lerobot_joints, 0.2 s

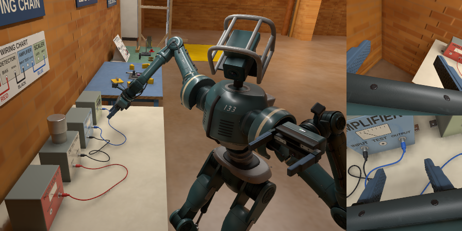R joints 20 126 -51 124 -130 28 83, 360 -555 136, 57 -34 -75, -51 -86 1, 67. L joints -8 62 79 142 -93 87 21, 315 393 405, 97 -6 -24, -8 -100 -5, 110. Torso joints 378. Base. Camera 817 704 755, -51 -75 -43, -84 55 5
{"right_j1.pos": 19.6, "right_j2.pos": 126.0, "right_j3.pos": -51.4, "right_j4.pos": 124.4, "right_j5.pos": -130.2, "right_j6.pos": 28.0, "right_j7.pos": 83.5, "right_grip.pos": 61, "left_j1.pos": -8.4, "left_j2.pos": 62.0, "left_j3.pos": 79.0, "left_j4.pos": 142.1, "left_j5.pos": -93.1, "left_j6.pos": 87.0, "left_j7.pos": 20.7, "left_grip.pos": 100, "t1.pos": 377.9, "forward.pos": 0.0, "left.pos": 0.0, "turn_left.pos": 0.0}

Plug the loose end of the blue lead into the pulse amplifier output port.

{"right_j1.pos": 25.2, "right_j2.pos": 135.3, "right_j3.pos": -56.1, "right_j4.pos": 132.9, "right_j5.pos": -128.6, "right_j6.pos": 25.8, "right_j7.pos": 83.6, "right_grip.pos": 73, "left_j1.pos": -8.4, "left_j2.pos": 62.0, "left_j3.pos": 78.9, "left_j4.pos": 142.1, "left_j5.pos": -93.1, "left_j6.pos": 87.0, "left_j7.pos": 20.6, "left_grip.pos": 100, "t1.pos": 377.8, "forward.pos": 0.0, "left.pos": 0.0, "turn_left.pos": 0.0}
